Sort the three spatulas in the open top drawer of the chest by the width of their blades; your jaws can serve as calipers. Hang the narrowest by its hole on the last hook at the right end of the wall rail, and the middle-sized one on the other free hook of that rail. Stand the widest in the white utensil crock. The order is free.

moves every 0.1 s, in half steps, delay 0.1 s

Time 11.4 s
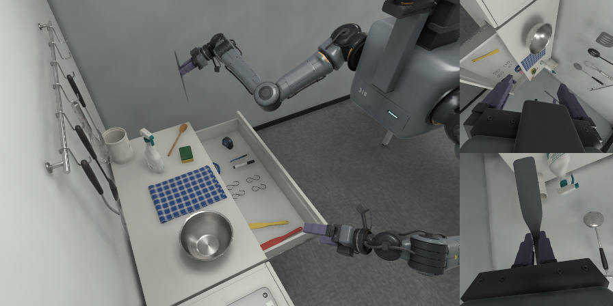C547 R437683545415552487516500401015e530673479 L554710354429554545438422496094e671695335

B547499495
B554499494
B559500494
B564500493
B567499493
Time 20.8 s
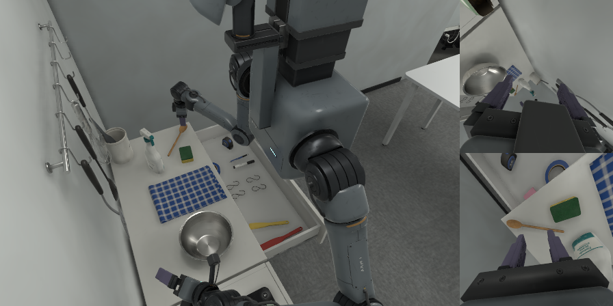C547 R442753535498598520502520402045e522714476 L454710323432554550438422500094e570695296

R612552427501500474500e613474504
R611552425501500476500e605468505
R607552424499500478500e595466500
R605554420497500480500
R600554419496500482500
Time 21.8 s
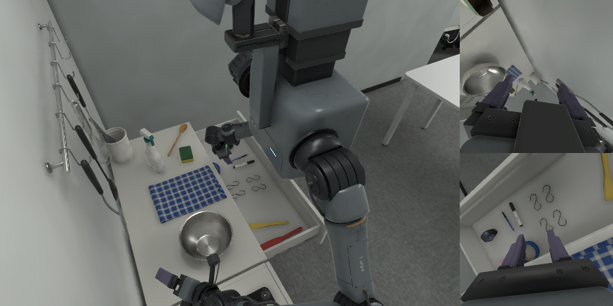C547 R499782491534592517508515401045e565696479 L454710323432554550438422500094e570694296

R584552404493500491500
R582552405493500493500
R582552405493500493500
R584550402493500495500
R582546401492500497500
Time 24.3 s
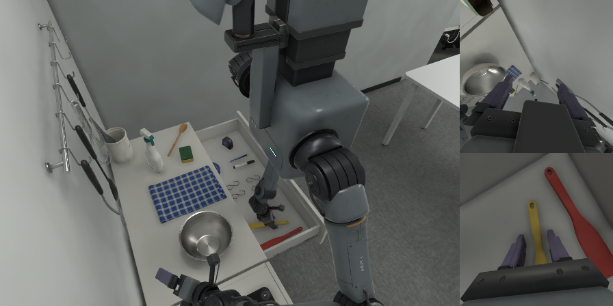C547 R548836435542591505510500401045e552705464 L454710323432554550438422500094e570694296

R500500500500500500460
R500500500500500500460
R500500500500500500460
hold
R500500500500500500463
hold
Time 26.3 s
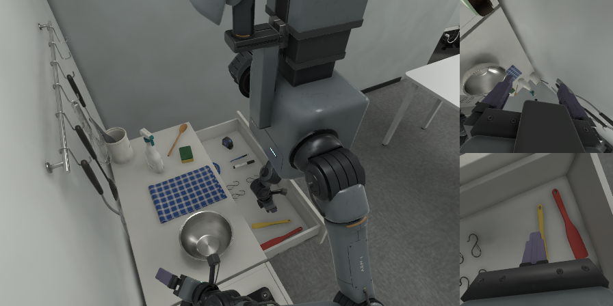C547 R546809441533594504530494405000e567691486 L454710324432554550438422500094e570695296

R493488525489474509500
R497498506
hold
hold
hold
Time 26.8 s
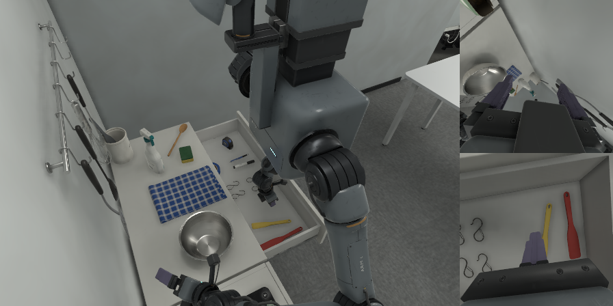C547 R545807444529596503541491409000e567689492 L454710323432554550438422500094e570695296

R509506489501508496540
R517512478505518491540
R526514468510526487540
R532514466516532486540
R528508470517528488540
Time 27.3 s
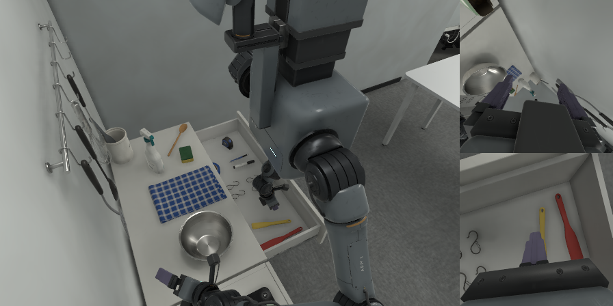C547 R550810438538593504523495403009e568692482 L454710323432554550438422500094e570695296

R522502481513520490536
R511500493507512495500
R502500498502504500500
hold
hold
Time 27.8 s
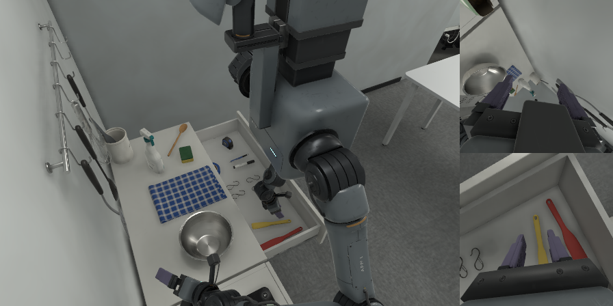C547 R553811436542591506513500401045e568693478 L454710323432554550438422500094e570695296

R498520500
R494542501
R492566499500498500500
R492580499
R494576501
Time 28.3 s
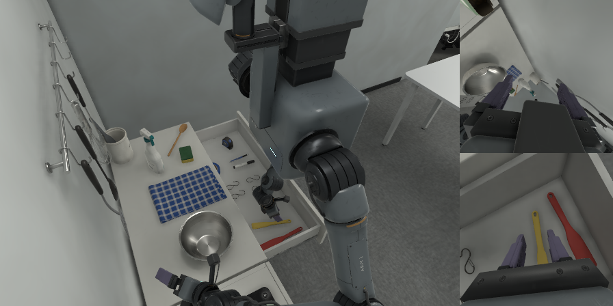C547 R552824436542591506514500401045e561700471 L454710323432554550438422500094e570695296

R498562500
R500548500
R500534500
R500518500
hold
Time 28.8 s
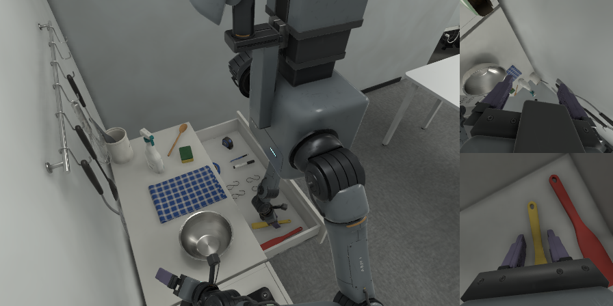C547 R551836436542591506514500401045e553705465 L454710323432554550438422500094e570695296

hold
R502502500500500500460
R502502500500500500460
R502502500500500500460
hold
R502502502500500500460
hold
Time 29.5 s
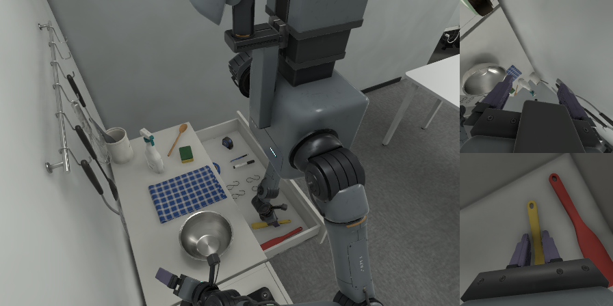C547 R551836435541591506514500401013e553705465 L454710323432554550438422500094e570695296

hold
R502502502
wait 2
Re493504509
R500502502e482508529
Re473512538
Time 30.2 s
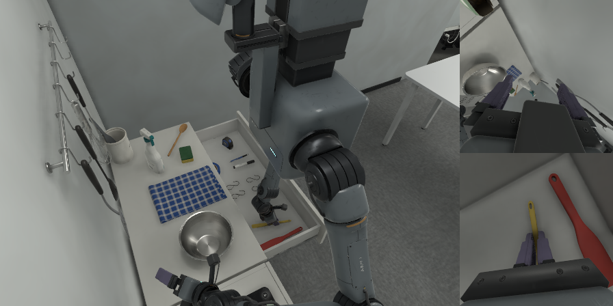C547 R551836435542591506514500401011e551706468 L454710323432554550438422500094e570694296

Re469514538
Re466514537
Re462514533
Re457514530
Re455514526
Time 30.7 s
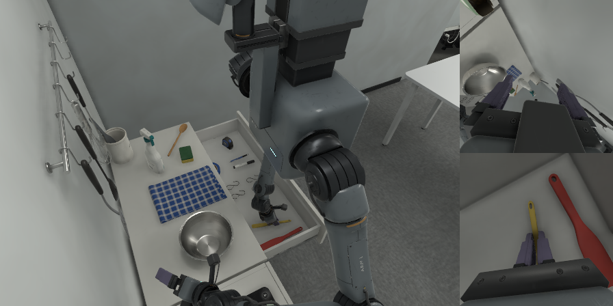C547 R551836435542591506514500401011e542709478 L454710323432554550438422500094e570695296

R500500502e457510524
R500482502e482500529
R500460502e509488539
R502434502
R499414504500496500500
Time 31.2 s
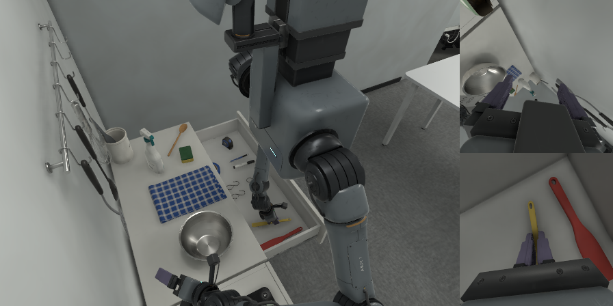C547 R552830436542591506514500401011e540708488 L454710323432554550438422500094e570695296

R491408521496484502500
R479414539491470507500
R471438558487458510500
R467464569485450512500
R463480573483446512500
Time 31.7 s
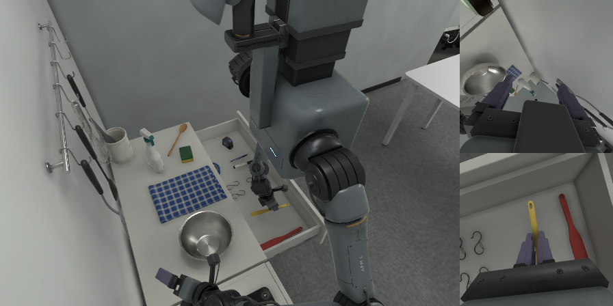C547 R547809446534594509539494408011e537698510 L454710323432554550438422500094e570695296

R461482572483444512500
R455478570485444510500
R451472571485446510500
R444468568485446508500
R440464566485444506500
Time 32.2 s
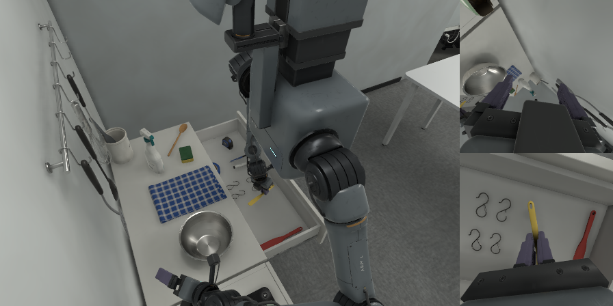C547 R536803463521597509577489437011e520690525 L454709323432554550438422500094e570695296

R438460564484446504500
R434456565484446504500
R426450566486444504500
R416444565490444503500
R410436566492444501500
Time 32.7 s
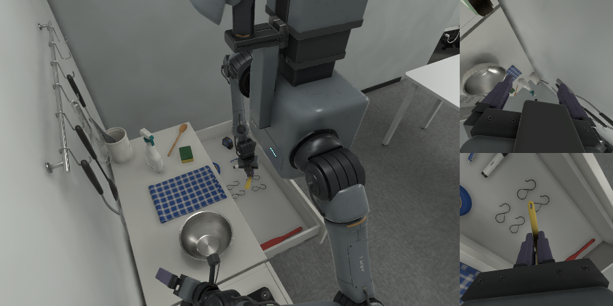C547 R516790483512599503599488492011e497665541 L454710323432554550438422500094e570695296

R404432567492444501500
R402428565494446501500
R401424561496448501500
R400422555500452502500
R400420551502458502500
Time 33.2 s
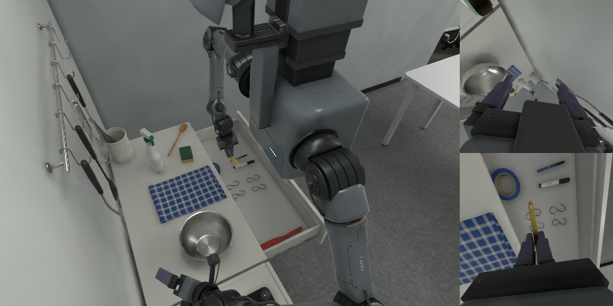C547 R489770500510599503590490543011e481636544 L454710323432554550438422500094e570695296

R400418551502460502500
R400416551502460504500
R401414545503462506500e494406483
R400410539503466508500e506416483
R402408537503468508500e514420482
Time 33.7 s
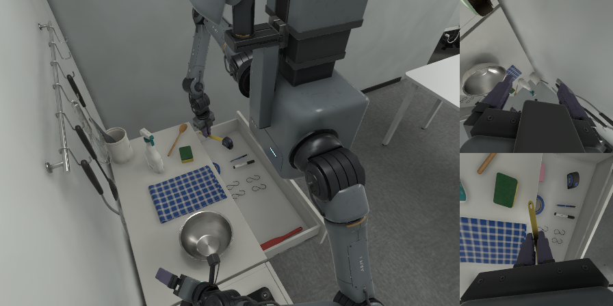C547 R461746513503600509568491573011e477609540 L454710323432554550438422500094e570694296

R400408535503468508500e511424478
R399406533503470510500
R401404531504472512500
R400402525502472516500
R402400521498472516500
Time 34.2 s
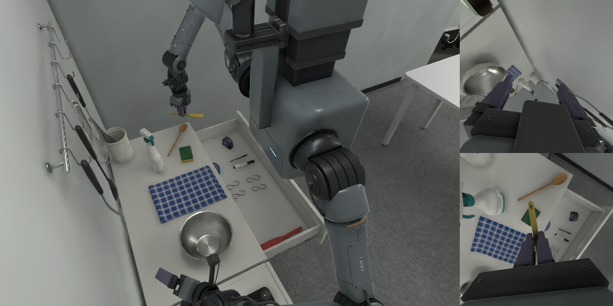C547 R434720522491599511545494589011e482590533 L454710323432554550438422500094e570694296

R402398519498472518500
R401398517499472520500
R403394513499470522500
R405394512497470523500
R406390508495470527500e523478491
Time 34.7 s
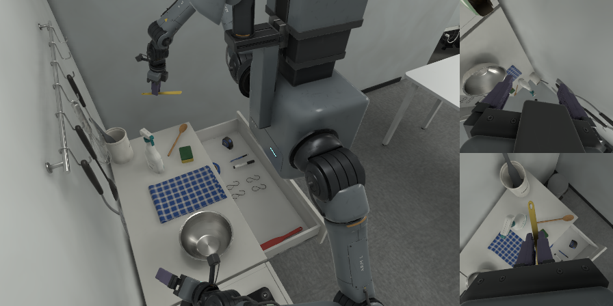C547 R407691527471596504519502598011e489580530 L454710323432554550438422500094e570694296

R408388506496470529500
R410386506496470531500
R412386503494470533500
R418382503495470537500
R422376502495468541500
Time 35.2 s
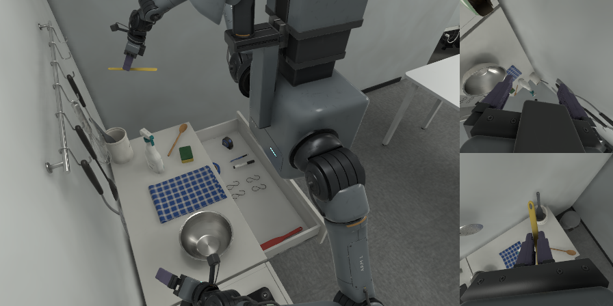C547 R382660528446583488488507599011e494579530 L454710323432554550438422500094e570694296

R426370502496468545500
R432374501496468545500
R446398501497474537500
R462426501495482527500
R480462501498492514500
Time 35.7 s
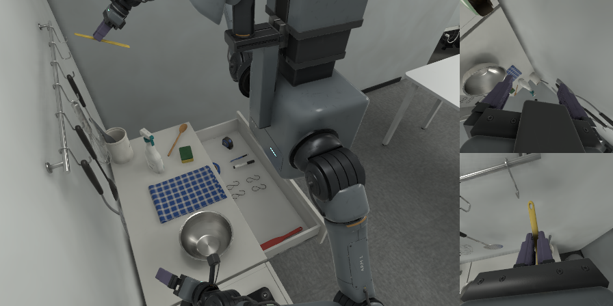C547 R365628528426558467460501592011e494585535 L454710323432554550438422500094e570694296

R494490501
hold
R500500500
R498500498
R494504483
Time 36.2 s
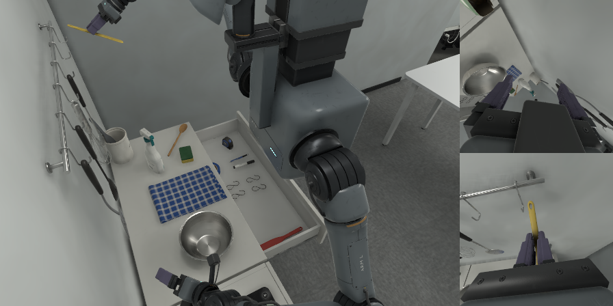C547 R363625528424555465458500591011e494585535 L454710323432554550438422500094e570694296

R490508469498500500500
R487508463
R487508465
R491512475500498502500
R496518486
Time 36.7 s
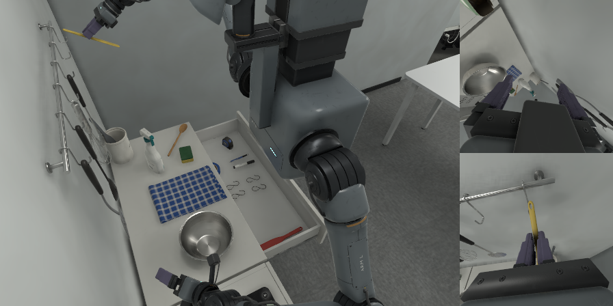C547 R360627521424555465458500591011e491585534 L454710323432554550438422500094e570694296

R497518494500500500500
R498516498
R498516498
R500516498
R500510500
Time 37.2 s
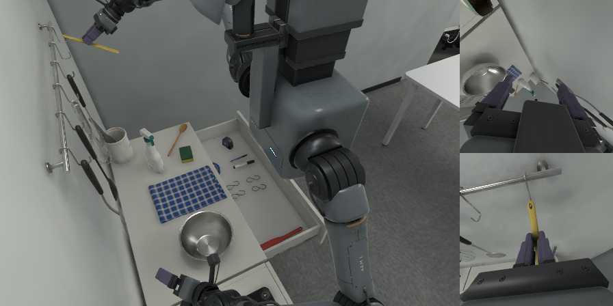C547 R359632519424554464458500591013e490587535 L454710323432554550438422500094e570694296

hold
hold
hold
R498506500497500506500
R494512499494500515500
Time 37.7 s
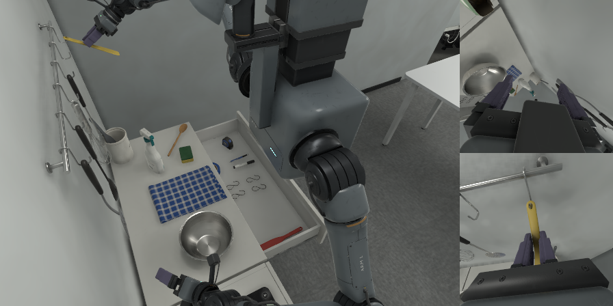C547 R359633519424554464458500591017e491589536 L454710323432554550438422500094e570694296

R491518495489500522500
R489520493485500528500
R485520492486500532500
R485518492486500532500
R483516492486500532500
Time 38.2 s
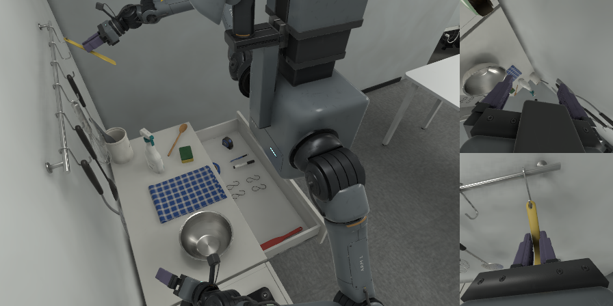C547 R356638517414530459457500590018e492603543 L454710323432554550438422500094e570694296

R483516492484500532500
R483514492484502532500
R483512492486502532500
R481510492486500530500
R479510491486500530500
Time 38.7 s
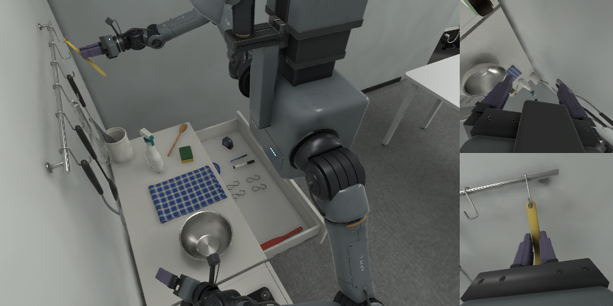C547 R352642515409497458458500591018e485619545 L454710323432554550438422500094e570694296

R481508490486500532500
R481506490486500532500
R485504492487500526500
R489502495490500517527
R494502499
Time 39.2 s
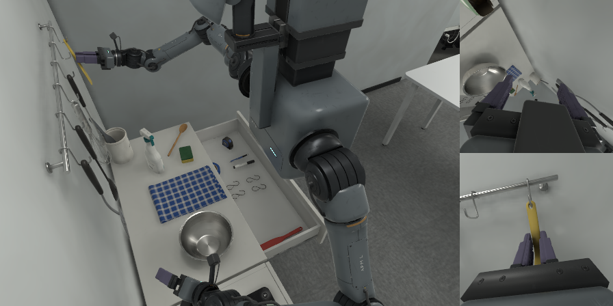C547 R347644513414468460458500591018e475637541 L454710323432554550438422500094e570694296

hold
R500500500500500502500
R500500500
hold
hold
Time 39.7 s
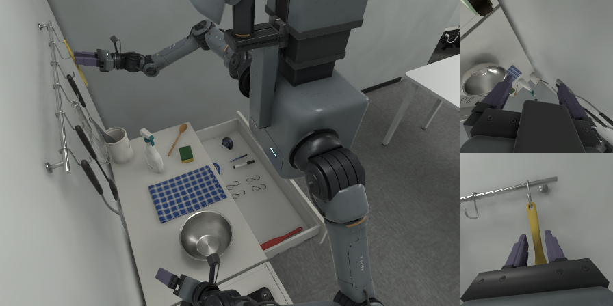C547 R346644513415465460457500591045e474638541 L454710323432554550438422500094e570694296

hold
hold
hold
hold
hold
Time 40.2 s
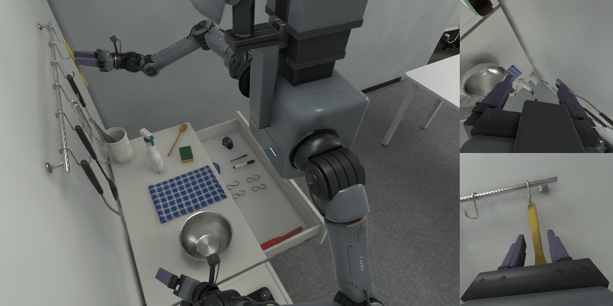C547 R346644513415466460457500591045e474638541 L454710323432554550438422500094e570694296

hold
hold
hold
hold
R515502508
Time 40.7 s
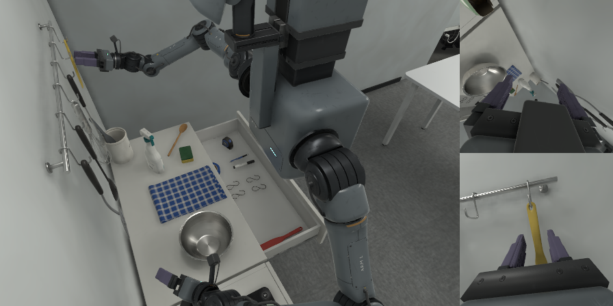C547 R346644513415466460457500591045e475638541 L454710323432554550438422500094e570694296

R534506516
R554512525
R567522532498502496500
R573542535493506489500
R571566537485510480500
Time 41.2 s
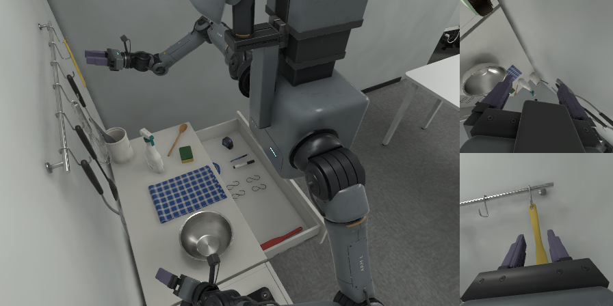C547 R359648519414467462459502591045e481628544 L454710323432554550438422500094e570694296

R559594535478516471500
R548614530471520463500
R548624526469522460500
R554622525469524462500
R566618524467528464500
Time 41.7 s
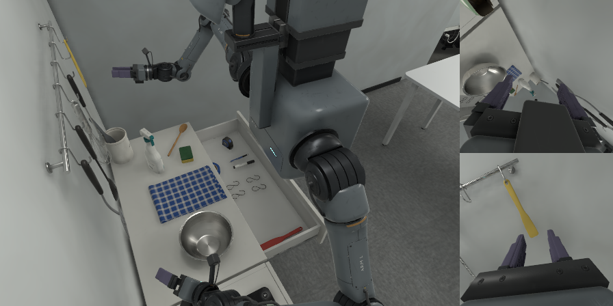C547 R375676527402490483481534592045e484623545 L454710323432554550438422500094e570694296

R575616523467530464500
R581614520469530464500
R585612517469530466500
R590610509470532470500
R597606502470534472500
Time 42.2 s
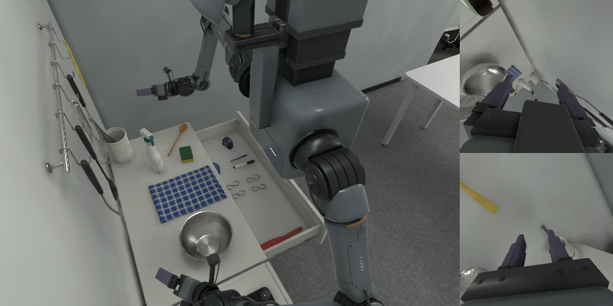C547 R396707533403522510521560577045e484624545 L454710323432554550438422500094e570694296

R601600499472534471500
R602598497474532473500
R603596489474532473500
R606592480475534475500
R608588474475534477500
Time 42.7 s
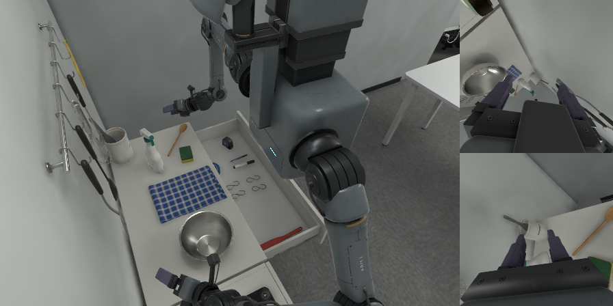C547 R425734532419550529558567547045e483634545 L454710323432554550438422500094e570694296

R609586466475532477500
R610584462477532477500
R610580460479532478500
R609576452479532478500
R608574444479532480500
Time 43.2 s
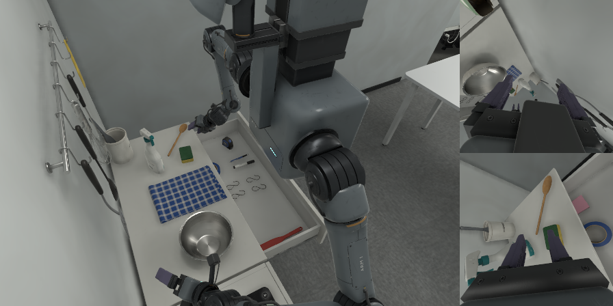C547 R455758522442573537580559511045e484649543 L454710323432554550438422500094e570694296

R605570438482530482500e504566485
R606568434482530482500
R602566430482530482500
R606564428484530482500
R601558422486530482500
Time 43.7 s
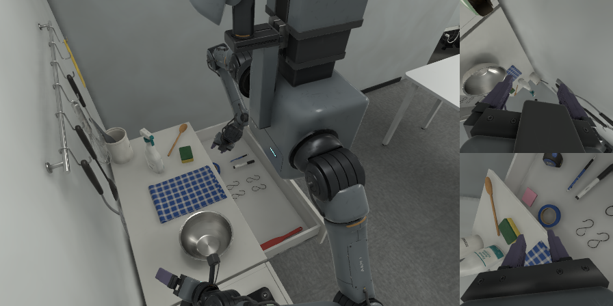C547 R484777504467587536587543477045e488668538 L454710323432554550438422500094e570695296

R598556417486530484500
R598554413488530483500
R597552411488530483500
R597548411490530485500
R595546409490530485500
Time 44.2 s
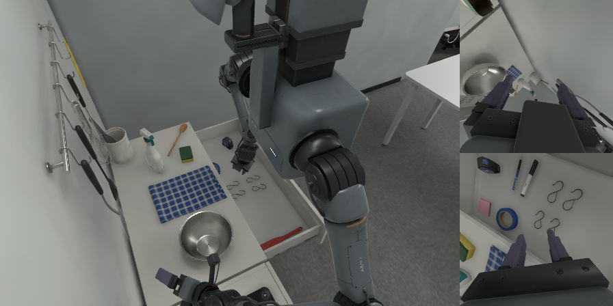C547 R511792481490594532582526448045e506686530 L454710323432554550438422500094e570695296

R592542401492530485500
R592540401494530485500
R590538400494528485500
R590534400496528482500
R590528398498528482500
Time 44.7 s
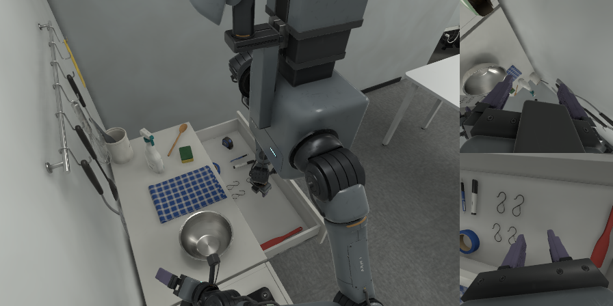C547 R534802457510596527568513428045e527697515 L454710323432554550438422500094e570695296

R589524396498528482500
R589520396498528482500
R588518400500528482500
R570514416500522486500
R549508439501516490500
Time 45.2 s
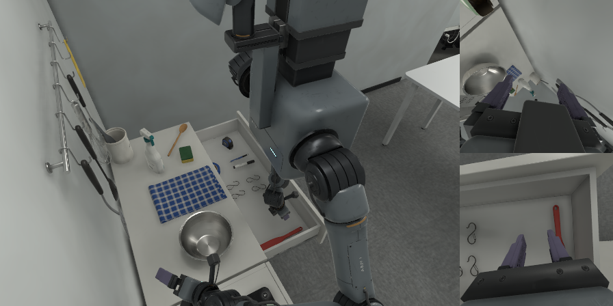C547 R559809429533592520548502412045e548704489 L454710323432554550438422500094e570695296

R522504471
R507500493500502498500
hold
hold
R496520499500500500503
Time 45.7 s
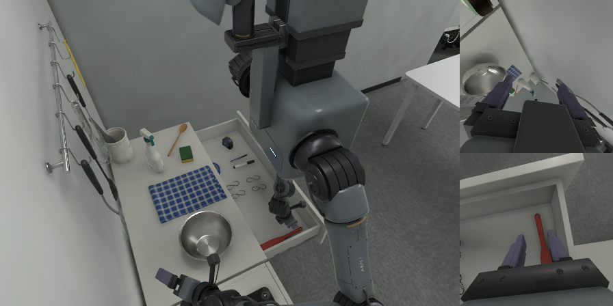C547 R566810421539591518541500409045e552704481 L454710323432554550438422500094e570695296

R494542499
R494566497e480516458
R498582498e471520445
R498580500
R500566498
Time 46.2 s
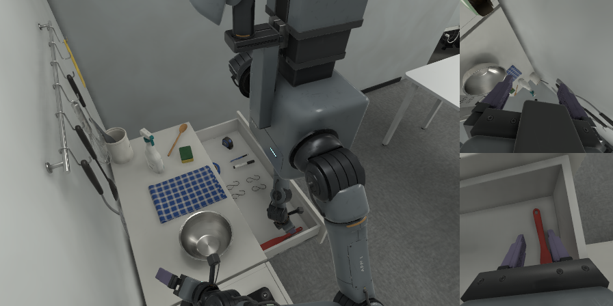C547 R565826421539590518541500409048e546708468 L454710323432554550438422500094e570695296

R500548500
R500534500
R500518502
hold
hold
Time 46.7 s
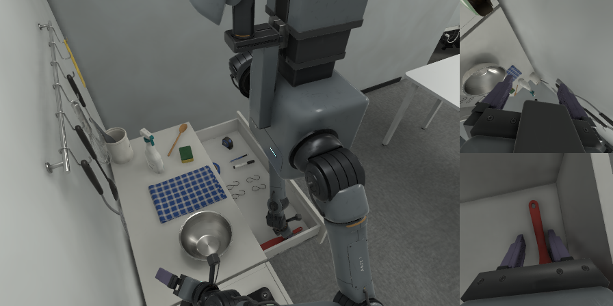C547 R565836421539590518541500409047e542710460 L454709323432554550438422500094e570695296

R500502500500500500460
R500502500500500500460
R500502500500500500460
hold
R500502502500500500460
R501502504500500500470
R501502504
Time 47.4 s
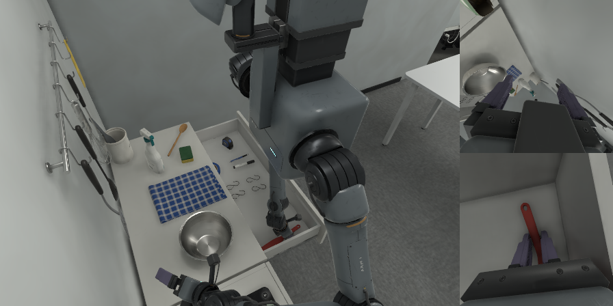C547 R565836420539590517541500409012e542710460 L454710323432554550438422500094e570695296

hold
hold
hold
R500484502
R500462502
R501434504
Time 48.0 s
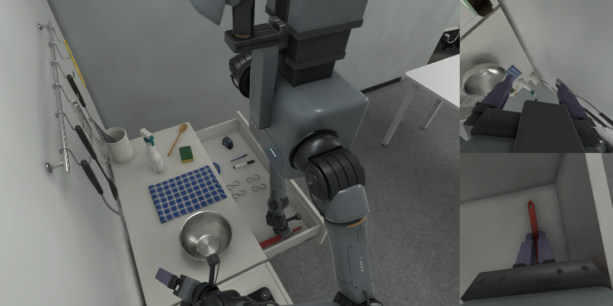C547 R565832421539590518541500409012e544709464 L454710323432554550438422500094e570695296

R497416506498498502500
R485414526496486502500
R474422550492472501500
R459452574490460499500
R451482591488450500500
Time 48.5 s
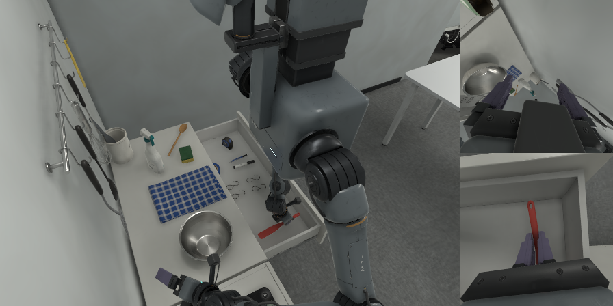C547 R559812431535592519557496418012e547704489 L454710323432554550438422500094e570695296

R444500598486444502500
R444502596484444502500
R442498596484446500500
R436490597486446498500
R428478598486446498500e440458582
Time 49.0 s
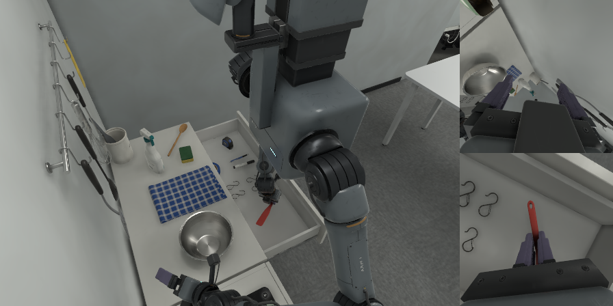C547 R545812454524595521588488454012e537700508 L454710323432554550438422500094e570695296

R422466597485446496500e438448585
R418458597485448494500e440440580
R417452593485448494500
R414444586487450494500
R409438578489454493500
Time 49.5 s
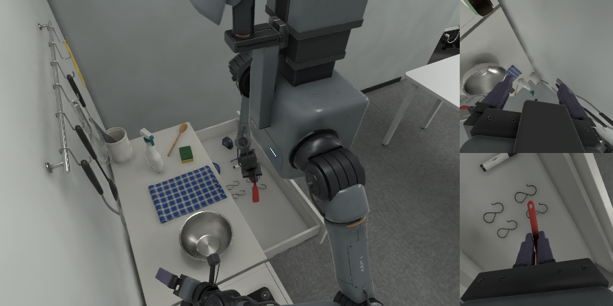C547 R521799483518597518597480510012e516681533 L454710323432554550438422500094e570695296

R408432570491458495500
R408426568493460495500
R407424562493462495500
R405422559493462495500
R406416550496464499500
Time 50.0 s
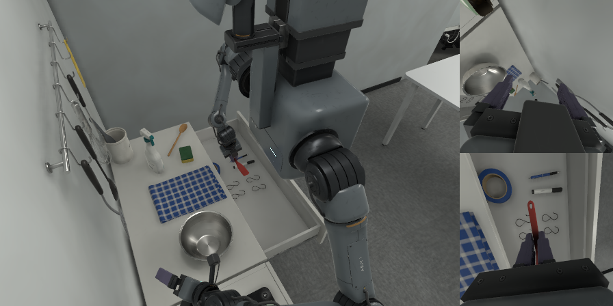C547 R495778501516597517585478548012e494657544 L454710323432554550438422500094e570695296

R405412545498468500500
R406410540498468500500
R404410539496468501500
R403408533497470504500
R405404526499470506500
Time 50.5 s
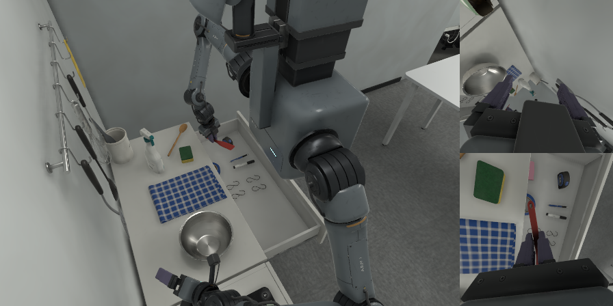C547 R471756511510598518568480570012e476630542 L454710323432554550438422500094e570695296

R406402522499470508500
R406400520497472510500
R405398516498472512500
R407398514498472514500
R408398506496472517500
